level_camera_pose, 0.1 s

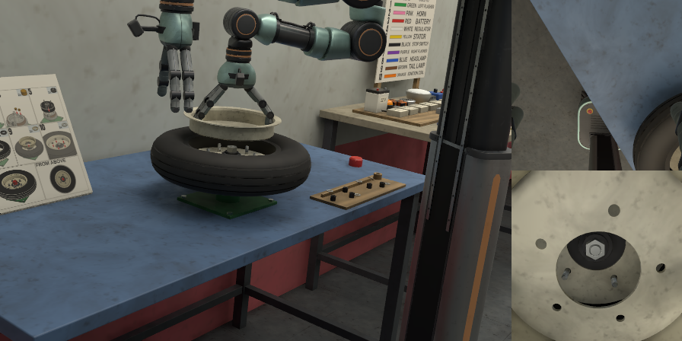R -24 333 1586, 0 100 0, -99 0 -17, 126, tips 0 -86 134, 12 89 140, -12 89 139. L -132 213 1206, 0 100 0, -35 0 94, 126, tips 0 75 145, 12 -74 147, -12 -74 147. Base. Camera 528, 2 27 96, 100 -9 0
R494583646500600500401500483126t500500500i500500500m500500500 L467553552500600500465500594126t500500500i500500500m500500500 B500500500

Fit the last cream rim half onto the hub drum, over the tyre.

R494588643500600500403500477126t500460460i500524473m500538454 L467553551
